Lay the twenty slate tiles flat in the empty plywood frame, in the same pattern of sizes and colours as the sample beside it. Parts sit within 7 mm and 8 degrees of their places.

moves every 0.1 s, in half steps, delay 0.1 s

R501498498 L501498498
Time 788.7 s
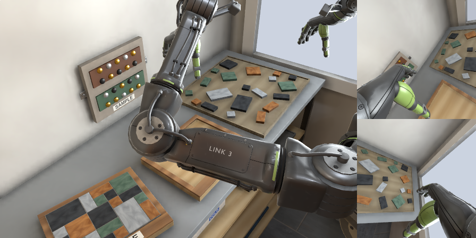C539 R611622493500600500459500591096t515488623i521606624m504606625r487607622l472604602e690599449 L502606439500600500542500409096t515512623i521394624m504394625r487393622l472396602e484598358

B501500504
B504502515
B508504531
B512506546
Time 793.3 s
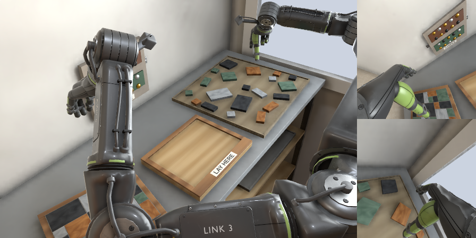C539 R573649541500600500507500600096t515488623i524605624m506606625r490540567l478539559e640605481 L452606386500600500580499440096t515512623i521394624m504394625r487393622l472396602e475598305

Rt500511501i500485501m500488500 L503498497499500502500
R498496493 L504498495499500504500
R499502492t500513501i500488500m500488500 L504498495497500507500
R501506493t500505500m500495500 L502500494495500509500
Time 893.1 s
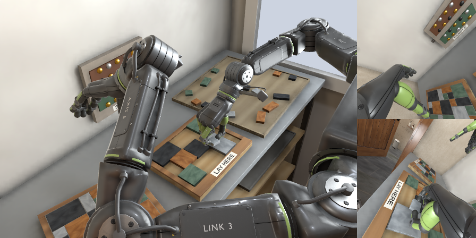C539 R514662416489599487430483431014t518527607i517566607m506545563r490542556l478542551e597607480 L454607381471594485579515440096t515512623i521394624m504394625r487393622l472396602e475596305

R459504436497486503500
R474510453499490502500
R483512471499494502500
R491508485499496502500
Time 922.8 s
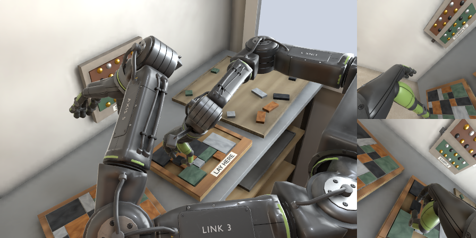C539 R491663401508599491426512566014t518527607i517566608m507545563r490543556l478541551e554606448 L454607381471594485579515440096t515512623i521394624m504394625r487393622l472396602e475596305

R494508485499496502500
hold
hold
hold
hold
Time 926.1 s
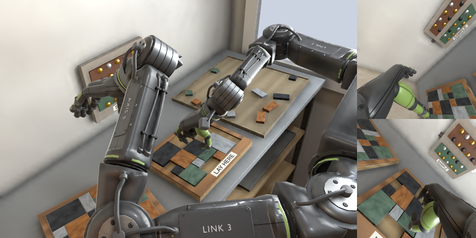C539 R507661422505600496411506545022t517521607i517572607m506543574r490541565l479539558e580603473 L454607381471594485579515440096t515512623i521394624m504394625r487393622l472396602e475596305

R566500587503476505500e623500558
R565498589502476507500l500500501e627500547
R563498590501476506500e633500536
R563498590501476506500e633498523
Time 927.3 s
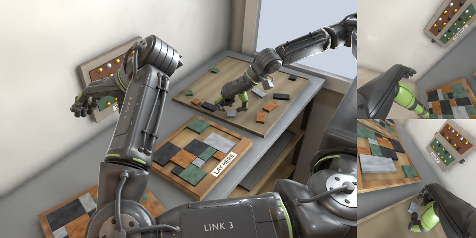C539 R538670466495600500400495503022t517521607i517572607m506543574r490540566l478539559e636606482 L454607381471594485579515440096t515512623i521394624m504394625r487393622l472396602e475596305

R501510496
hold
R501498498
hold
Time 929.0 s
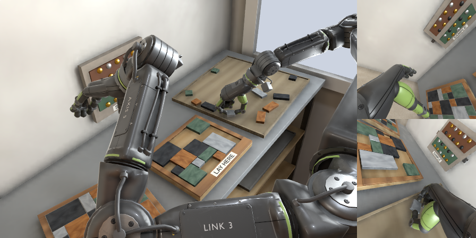C539 R538669465496600500400496502013t517527606i517566608m507544570r490540562l479540556e635605482 L454607381471594485579515440096t515512623i521394624m504394625r487393622l472396602e475596305

R466460459500478497500m500500497r500500497l500501498e451478507 Le500502500
R450472438501474496500
R438484424501470496500m500500497r500501497l500501498
R433492417501468496500
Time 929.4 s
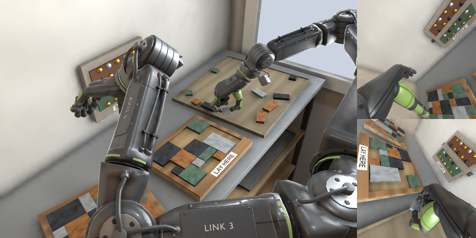C539 R529662455498600500401498484013t517527607i517566608m507544566r490540559l479540553e621602484 L454607381471594485579515440096t515512623i521394624m504394625r487393622l472396602e475596305

R434498416501468496500e394494491
R433498415500468497500m500501498r499501499l500501499e393494483
R432498416500468497500e392498474
R433498417503468497500e396502467
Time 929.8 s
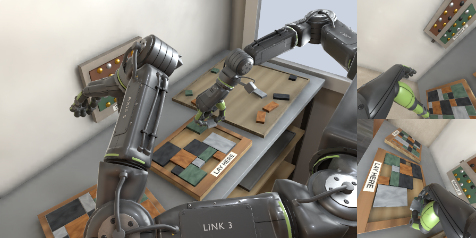C539 R514662438502600500408502461013t517527607i517566608m507544564r490541557l478541552e598601481 L454607381471594485579515440096t515512623i521394624m504394625r487393622l472396602e475596305

R434496416501468498500r500502499l500500499e399502459
R434498416503468497500e403508452
R433496417503468497500e402516443
R436498420501470498500e408518438
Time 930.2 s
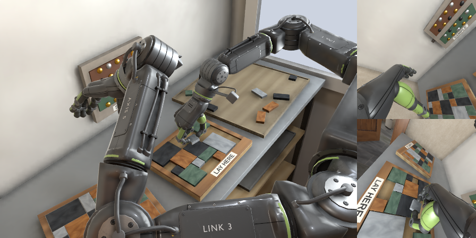C539 R499662420505600502420505440014t517527607i517566608m507545563r490543556l478542551e576602470 L454607381471594485579515440096t515512623i521394624m504394625r487393622l472396602e475596305

R444500429501474498500e424514438
R457508442501478498500e437514444
R469508459502484501500e457514455 Le499506504
R480512474502490501500 Le500496500
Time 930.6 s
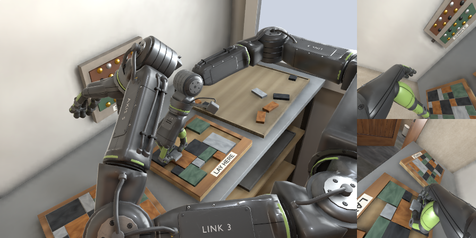C539 R487663406506600505433508426014t517527607i517566608m507545563r490543556l478542551e562605459 L454607381471594485579515440096t515512623i521394624m504394625r487393622l472396602e475597305

R492506488
hold
hold
hold
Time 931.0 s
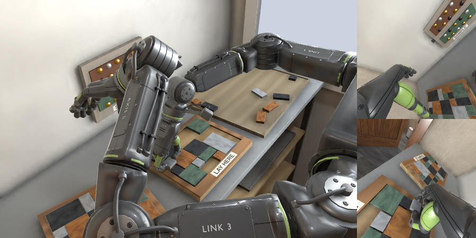C539 R484664404506600505435508424014t517527607i517566608m507545563r490543556l478542551e560606457 L454607381471594485579515440096t515512623i521394624m504394625r487393622l472396602e475596305

R502502501
R502506501
R502512501
R502514501
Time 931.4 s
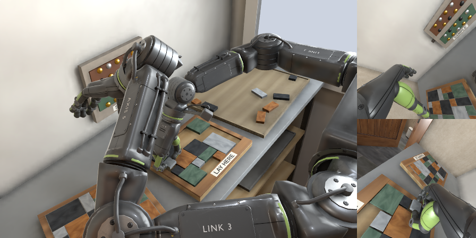C539 R484666404506600505435508424014t517527607i517566608m507545563r490543556l478542551e560607457 L454607381471594485579515440096t515512623i521394624m504394625r487393622l472396602e475596305

hold
R503502500
hold
hold
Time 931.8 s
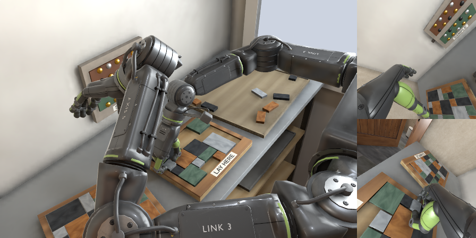C539 R484668404506600505435508424014t517527607i517566608m507545563r490543556l478542551e560608456 L454607381471594485579515440096t515512623i521394624m504394625r487393622l472396602e475596305

R504496501t500505498i501494498
Rt500502499i500498499
R503494500t500499500i500501500
R503494500t500496500i500503500
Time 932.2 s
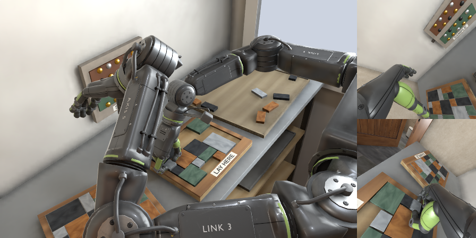C539 R484667404506600505435508424014t517527607i517566608m507545563r490543556l478542551e560608457 L454607381471594485579515440096t515512623i521394624m504394625r487393622l472396602e475596305

R503486500t499494501i499505500
R502478504t499496500i499505500m500499504r500498504l500499503
R505474522500506500500m500499507r500499503
R509476543499512502500t500500499m500498507r500498507l501498506
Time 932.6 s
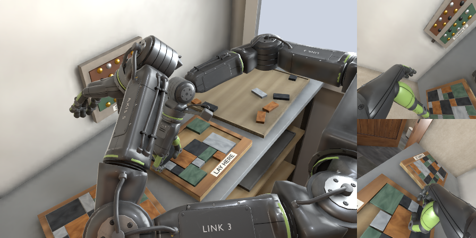C539 R485664405506600505434508425021t516522607i517571608m507544566r490542558l478541553e561606458 L454607381471594485579515440096t515512623i521394624m504394625r487393622l472396602e475596305

R514482565499516502500m500500506r500500504l501500504
R517488581497518503500m500500505r500500504e541492541
R518494595497522503500r500500502l500500502e547492543
R518496602497524503500r500500502
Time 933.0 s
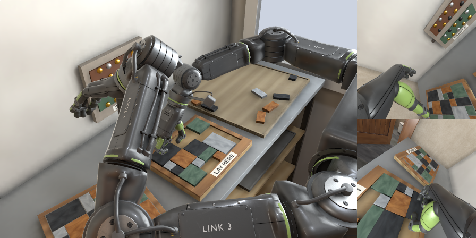C539 R488661422505600503424505435021t517522606i517572608m507543573r490542563l478540557e571604467 L454607381471594485579515440096t515512623i521394624m504394625r487393622l472396602e475596305

R518498605497524503500
R521498604499524502500r500500502l500500501
R519498603500524503500r500499501l501500501
R519498603499524504500r500499501e548502526
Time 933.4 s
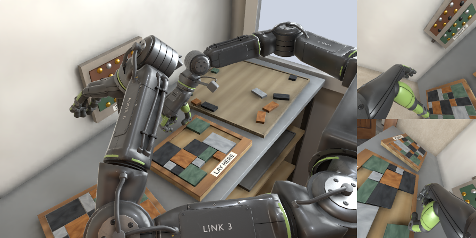C539 R491661444503600501414503450021t517522606i517572608m507543574r490541565l478540559e582606474 L454607381471594485579515440096t515512623i521394624m504394625r487393622l472396602e476596305

R519498603497524503500r500499501e546500522
R518498605497524503500l500499501e537502517
R518498605500524503500e537504515
R519498603500524503500e534504512
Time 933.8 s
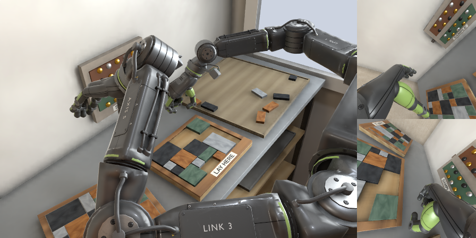C539 R495661467500600499406500466021t517522606i517572608m507543574r490540566l479539560e592606478 L454607381471594485579515440096t515512623i521394624m504394625r487393622l472396602e476596305

R519498603500524503500e524504509
R517496599499524504500
R517500594499522504500
R516506585500520503500
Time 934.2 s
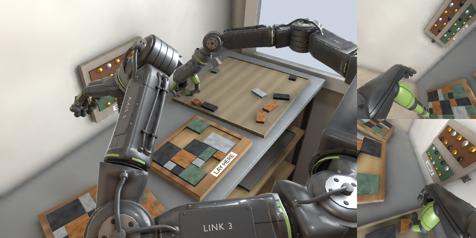C539 R499661489497600498401497483021t517522606i517572608m507543574r490540566l478539560e597607480 L454607381471594485579515440096t515512623i521394624m504394625r487393622l472396602e476596305

R513514573502518501500
R510522557500516503500
R508530538502512504500
R505534519502508501500
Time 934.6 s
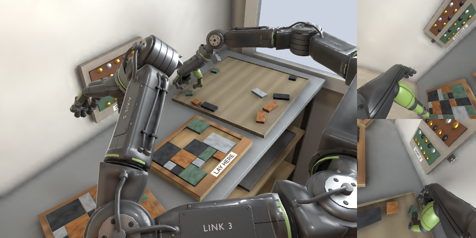C539 R502666502496600499400495495021t517522606i517572608m507543574r490540566l478539560e597611480 L454607381471594485579515440096t515512623i521394624m504394625r487393622l472396602e476596305

R502530507
R500522500
R501510498
hold
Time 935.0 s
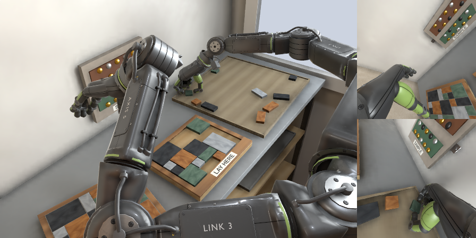C539 R502672503496600499400496496021t517522606i517572608m507543574r490540566l478539560e597614480 L454607381471594485579515440096t515512623i521394624m504394625r487393622l472396602e476596305

hold
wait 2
R501496496
hold
hold
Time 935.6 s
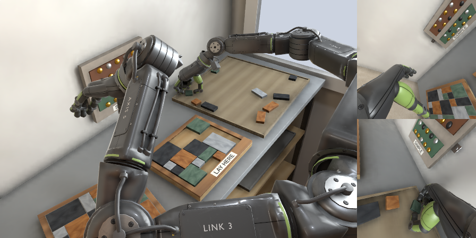C539 R502672503496600499400496496021t517522606i517572608m507543574r490540566l478539560e597614480 L454607381471594485579515440096t515512623i521394624m504394625r487393622l472396602e476596305

hold
R501500498t501505500i501495500
R501500498502500501500
R501500498i501495500
Ri500495500e498494499
Rt499498500i500498499
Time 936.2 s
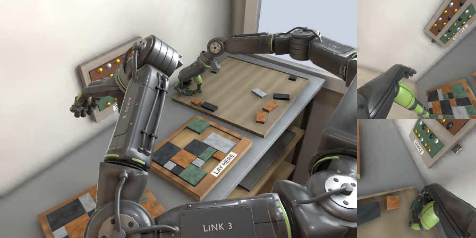C539 R502672503495600500400495496014t517526606i517567608m507543574r490540566l478539560e597613480 L454607381471594485579515440096t515512623i521394624m504394625r487393622l472396602e476596305

Rt500501499i501496498m500500499r500500498l500501498
Rt500505498i501494497m500500497r500500497l501500497
R501496498t501507497i501494497l501501497
R501486498t501508498i501492498m500500497r500500497l501501497
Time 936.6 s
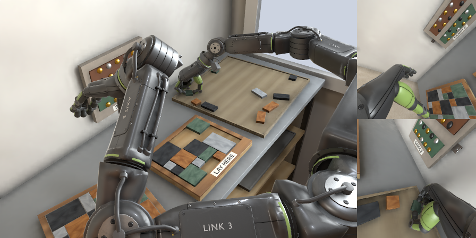C539 R502672503495600500400495496013t517526606i518565607m507543572r490540564l479539558e597613480 L454607381471594485579515440096t515512623i521394624m504394625r487393622l472396602e476596305

R503476497i501492497m500500497r500500497
R506462489499492502500m500500497l500500498
R510454478499484502500m500500497r500500497l500500498
R519458451500476503500
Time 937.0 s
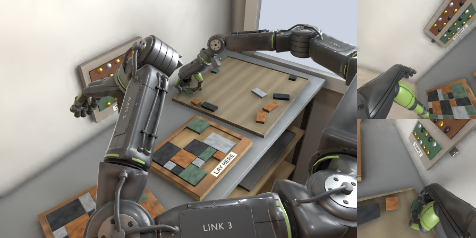C539 R502667501495600499400495493013t518526607i517565608m507543569r490540561l479540555e599610481 L454607381471594485579515440096t515512623i521394624m504394625r487393622l472396602e476596305

R530470429500472503500m500500497r500501497l500501498
R535480412497468503500e538492510
R537490404497466503500
R538498399497464503500m500501498r500501498l500501498
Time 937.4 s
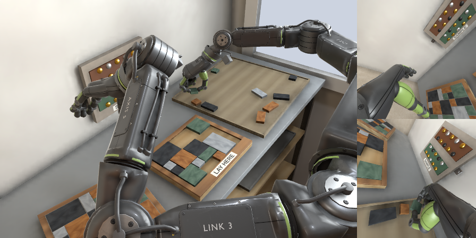C539 R508661486493600498405492471013t518526607i517565608m507543565r490541558l479541553e608609483 L454607381471594485579515440096t515512623i521394624m504394625r487393622l472396602e476596305

R538498399497464503500
R539500398496464502500
R538500399496464502500t499508496m500501499r499501499e517504501
R538500402496464502500
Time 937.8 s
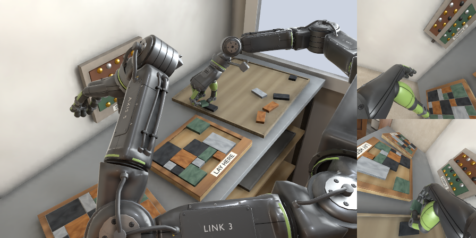C539 R515661464491599495416490447014t518526607i517565608m507544564r490542556l478542551e613610483 L454607381471594485579515440096t515512623i521394624m504394625r487393622l472396602e476596305

R536500405496466502500
R532504416496470502500
R528506430497474500500
R520510450497482500500
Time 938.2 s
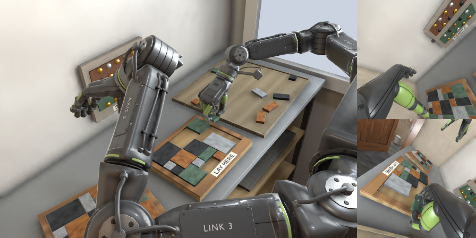C539 R522662445492599491431488429014t517527607i517566608m507545563r490542556l478542551e613612483 L454607381471594485579515440096t515512623i521394624m504394625r487393622l472396602e475596305

R512512466499490502500
R507508482
hold
hold
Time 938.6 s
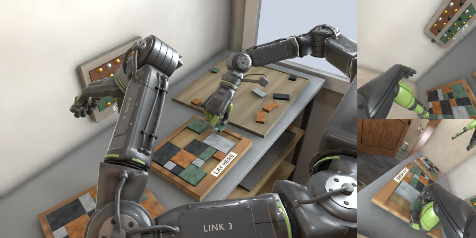C539 R524664438492599490436487425014t517527607i517566608m507545563r490542556l478542551e613614483 L454607381471594485579515440096t515512623i521394624m504394625r487393622l472396602e475596305

hold
hold
R502498501
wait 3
R503504500
R504508498
R504510498e496500499
